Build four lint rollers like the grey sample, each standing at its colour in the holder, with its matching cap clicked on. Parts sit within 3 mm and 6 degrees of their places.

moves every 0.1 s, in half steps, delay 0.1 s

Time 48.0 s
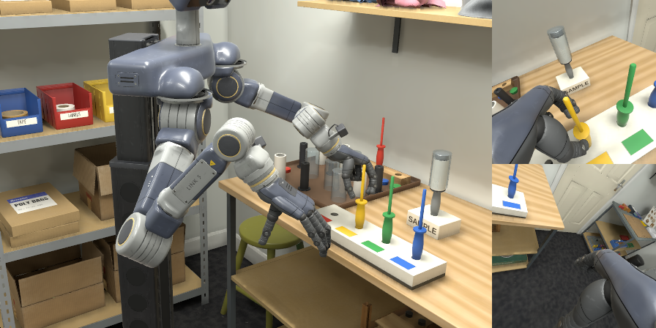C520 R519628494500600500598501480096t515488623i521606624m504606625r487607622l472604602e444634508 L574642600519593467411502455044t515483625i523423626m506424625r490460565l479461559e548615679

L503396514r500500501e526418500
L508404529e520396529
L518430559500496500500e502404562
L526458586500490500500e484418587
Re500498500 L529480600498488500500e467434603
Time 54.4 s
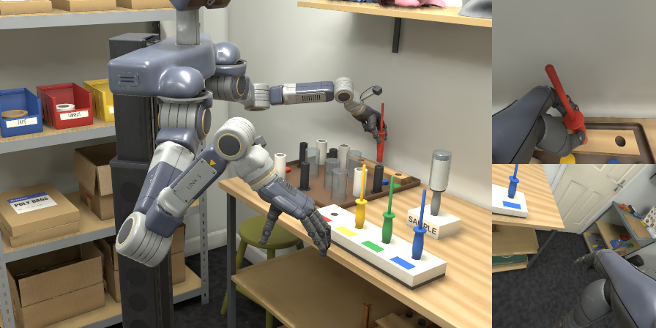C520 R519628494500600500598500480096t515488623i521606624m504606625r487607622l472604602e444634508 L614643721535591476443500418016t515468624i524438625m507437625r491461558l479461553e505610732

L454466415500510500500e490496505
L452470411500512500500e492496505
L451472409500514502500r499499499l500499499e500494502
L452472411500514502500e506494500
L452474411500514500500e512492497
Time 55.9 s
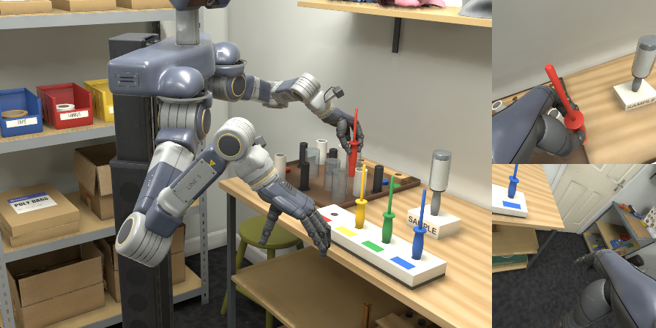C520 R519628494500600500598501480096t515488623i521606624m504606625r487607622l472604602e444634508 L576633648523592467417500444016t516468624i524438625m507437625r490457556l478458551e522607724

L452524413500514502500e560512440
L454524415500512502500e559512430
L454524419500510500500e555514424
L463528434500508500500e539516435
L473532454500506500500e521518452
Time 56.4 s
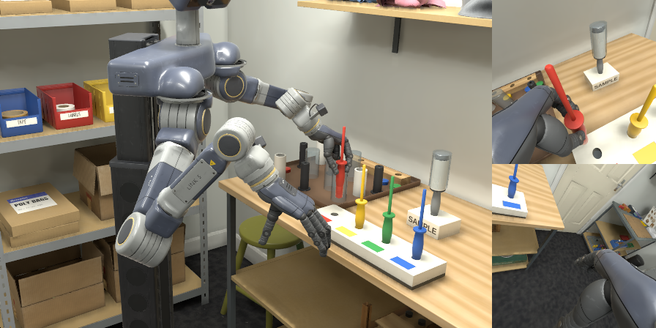C520 R519628494500600500598501480096t515488623i521606624m504606625r487607622l472604602e444634508 L563640625518592466412500453016t516468624i524438625m507437625r490457556l478458551e539611706

L484530475e508514475
L493524492
L496514500
hold
hold
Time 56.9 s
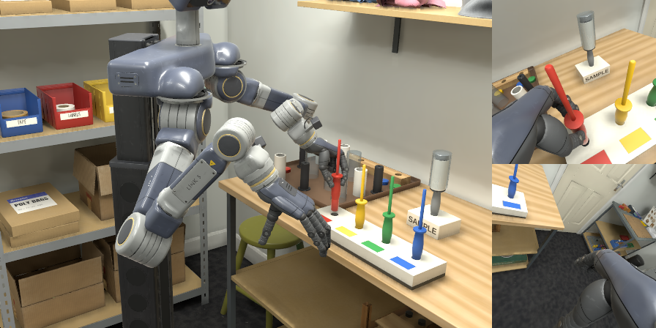C520 R519628494500600500598500480096t515488623i521606624m504606625r487607622l472604602e444634508 L560647620518592466411500455016t516468624i524438625m507437625r490457556l478458551e541614700

hold
L498506502
L498516502
L498520502500500498500
L498518502
L500524502
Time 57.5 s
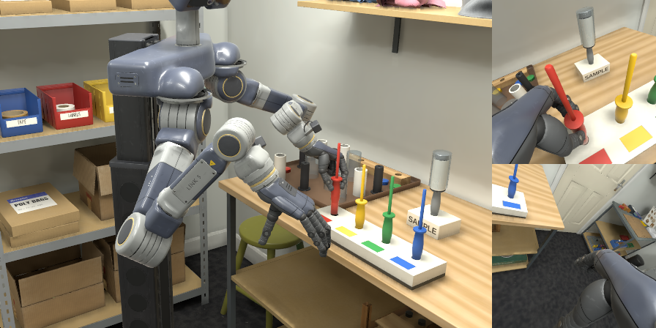C520 R519628494500600501598501480096t515488623i521606624m504606625r487607622l472604602e444634508 L560650620518592465411500455016t516468624i524438625m507437625r490457556l478458551e540616700

L500530502
L498528502e494506504
L496522502e496502504
Le498500502
L498502502
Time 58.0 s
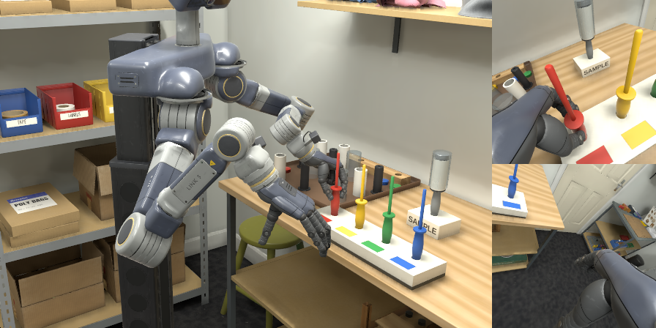C520 R519628494500600501598501480096t515488623i521606624m504606625r487607622l472604602e444634508 L560657620518592466411501455016t516468624i524438625m507437625r490457556l478458551e538618702

hold
hold
Lt502482494i498510497m499510496
L500500502t501494499i499503499m500503499
Lt500501500i500499500m500499500
L498500502t500502500i500498500m500498500
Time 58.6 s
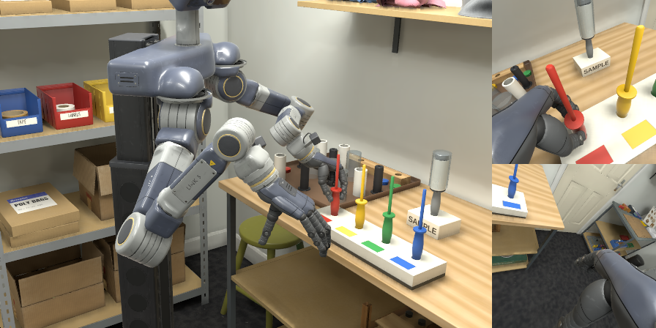C520 R519628494500600500598500480096t515488623i521606624m504606625r487607622l472604602e444634508 L561657620518592466411501455017t516470624i524438625m506437625r490457556l478458551e538618702

Lt500503500i500497500m500496500
L498498500t500504500i500496500m500496500
L498494500t500512500i500488500m500488500r500500503l500501504
L498488502i500489500m500491500r500501504l500501503
L498478502t499508500m500493500r500502507l501502506
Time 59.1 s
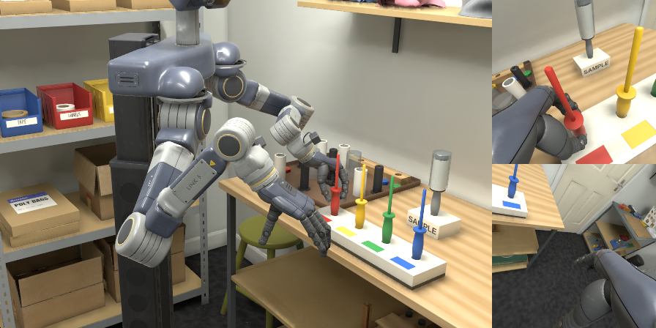C520 R519628494500600501598501480096t515488623i521606624m504606625r487607622l472604602e444634508 L560657620518592466411501455035t516478624i524429625m506427625r490458557l478459552e538618701

L498462502r500501504l500501503
L498436502r500499504l500500503e517478489
L498412502r500500502l500500502e525466484
L500402502r500500502e533444482
L500398502e539408487
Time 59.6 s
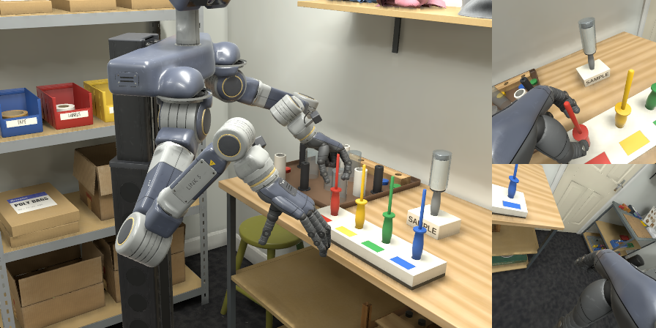C520 R519628494500600500598501480096t515488623i521606624m504606625r487607622l472604602e444634508 L560640620518592465411501455045t515483624i524424625m506423625r490459564l478460558e542613699

L500398504r500501501l501500501e532382498
L507402514r500501501e509374519
Re500498502 L525432536504510502500r500501501e471392564
L542468561510518501500r500500501l500501501e439432601
L551504575512524501500e425492602
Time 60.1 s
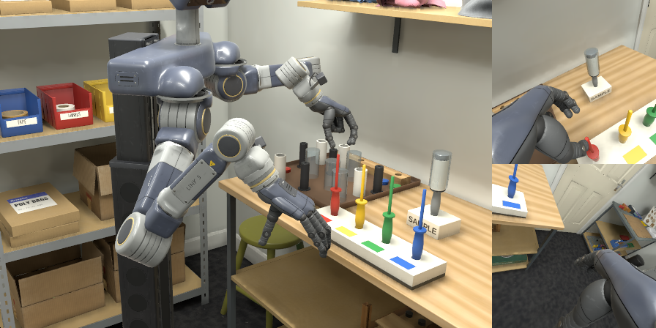C520 R519628493500600501598501480096t515488623i521606624m504606625r487607622l472604602e444634508 L565617625516593467409502459045t515483624i524424625m506423625r490460565l479460559e545584704

L556528578512526501500e424538590
L556540578514528501500e423552576
L556542578516530501500e428540557
L556540576516530501500e435526545
L554540576516530501500e444522534
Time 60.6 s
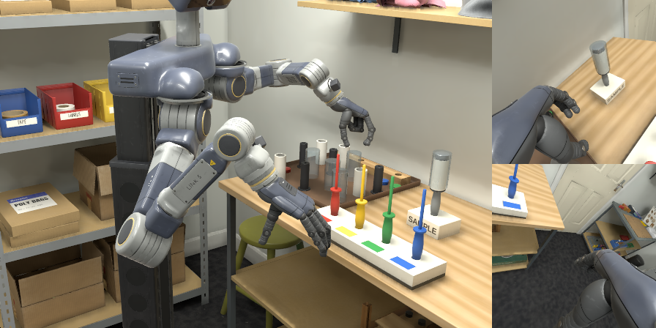C520 R519628494500600501598501480096t515488623i521606624m504606625r487607622l472604602e444634507 L580625647507597478401504485045t515483624i524424625m506423625r490460566l479461560e525589727

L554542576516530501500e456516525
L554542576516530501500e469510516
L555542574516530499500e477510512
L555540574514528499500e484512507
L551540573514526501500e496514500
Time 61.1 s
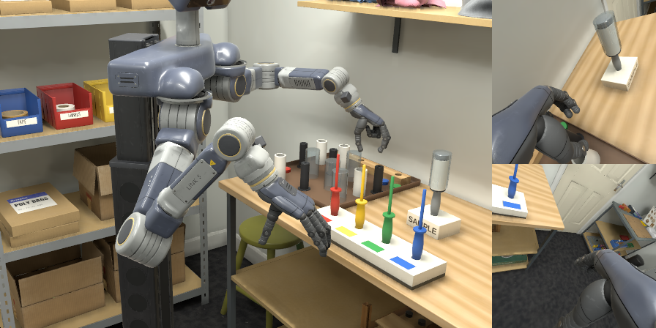C520 R519628494500600500598500480096t515488623i521606624m504606625r487607622l472604602e444634507 L596637668501600491401503514045t515483624i524424625m506423625r490460566l479461560e514593733

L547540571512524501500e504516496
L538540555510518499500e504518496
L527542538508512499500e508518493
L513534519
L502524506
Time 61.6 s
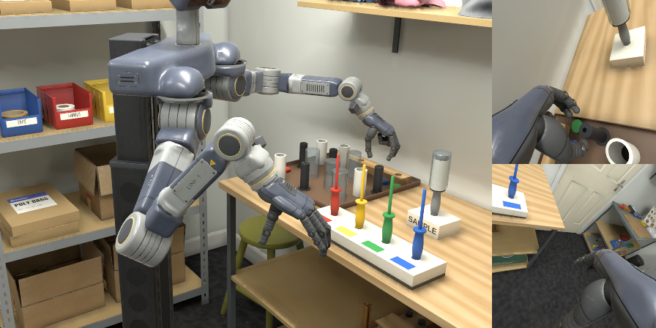C520 R519628494500600500598501480096t515488623i521606624m504606625r487607622l472604602e444634508 L606648683499600500405499531045t515483624i524424625m506423625r490460566l479461560e514597732

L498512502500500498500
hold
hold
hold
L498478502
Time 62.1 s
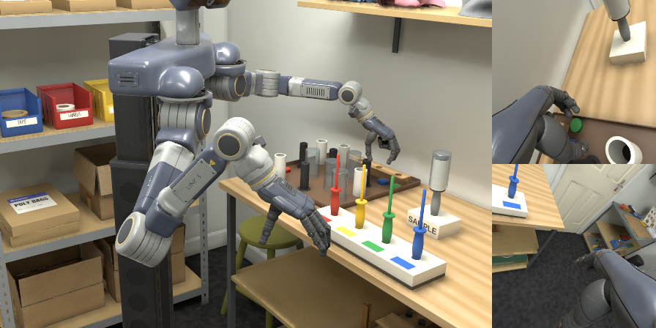C520 R519628494500600500598500480096t515488623i521606624m504606625r487607622l472604602e444634508 L607651684500600500405500531045t515483624i524424625m506423625r490460566l479461560e514599732

L495458508
L481464537500494500500
L469482566500488500500e452488524
L467506571500488500500
L474526556500492500500
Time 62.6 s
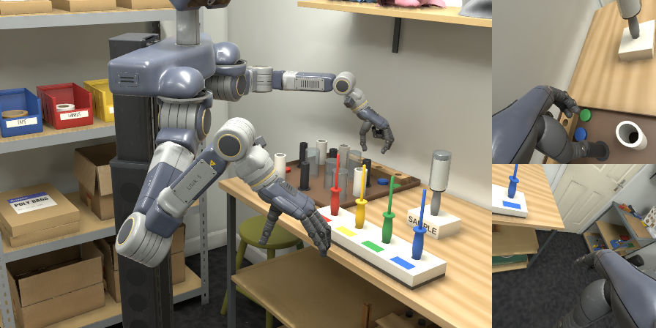C520 R519628494500600500598500480096t515488623i521606624m504606625r487607622l472604602e444634508 L601645695500600500403500525045t515483624i524424625m506423625r490460566l479461560e506597736

L486532531500496500500
L495526510
L498514502
L496504500
hold
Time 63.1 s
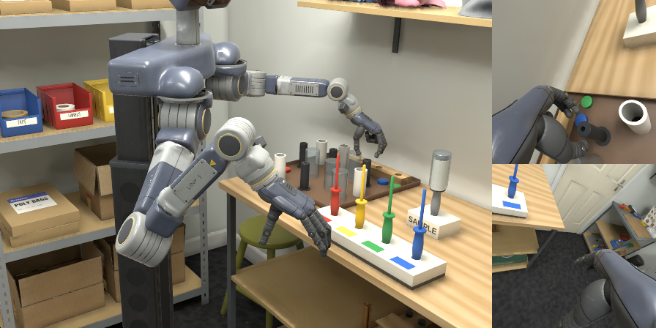C520 R519628494500600500598501480096t515488623i521606624m504606625r487607622l472604602e444634508 L600651699500600500403500523045t515483624i524424625m506423625r490460566l479461560e502600736

L498498500
L498500500t500496500i499504500m500504500
L498508500t500495500i499505500
L498518500t500495500m500504500
L498526502t500496500i500505500m500504500
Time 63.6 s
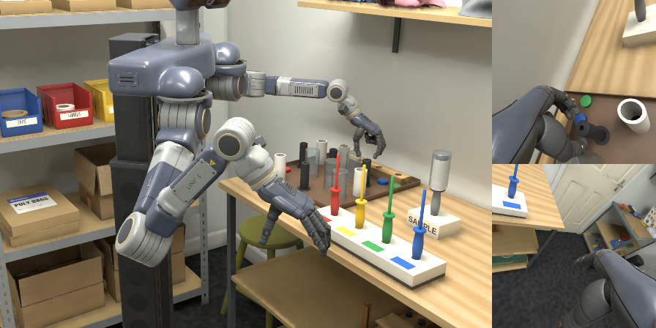C520 R519628494500600500598501480096t515488623i521606624m504606625r487607622l472604602e444634508 L600653699500600500403500523036t515479624i523428625m506427625r490460566l479461560e502601736

L498530502t500496500i500505500m500504500e500510498
L498528500t500496500m500504500
L498520500t500496500i500505500m500504500
L498512498t500496500i500505500m500504500
L498506500t500496500i500505500m500504500
